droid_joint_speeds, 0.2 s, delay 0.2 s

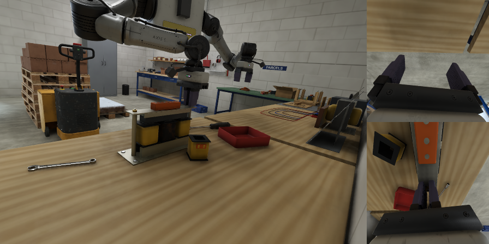R joints 58 42 -80 104 64 -84 -47, 472 -189 147, 0 0 -100, -95 -33 0, 9. L joints -25 58 13 144 60 -104 39, 249 373 228, 0 0 -100, 0 -100 0, 94. Torso joints 528. Base. Camera 962 -583 252, -77 58 -27, 58 81 10

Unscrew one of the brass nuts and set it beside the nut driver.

[0.23, 0.03, -0.31, 0.02, 0.12, 0.22, -2.07, 1.00, 0.00, 0.00, 0.01, 0.00, 0.01, -0.01, 0.00, 0.00, -0.003, 0.000, 0.000, 0.00]
